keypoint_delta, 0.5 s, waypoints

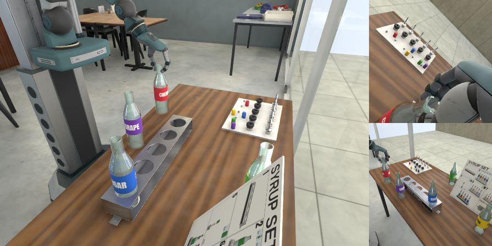R -102 289 861, 0 100 0, 92 0 -39, 19, tips 15 30 124, 24 64 125, 6 65 125. Base. Camera 506, 0 54 84, 100 1 0

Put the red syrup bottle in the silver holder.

R514435426516499496486499503t502520493i498490497m500489495 B500500500
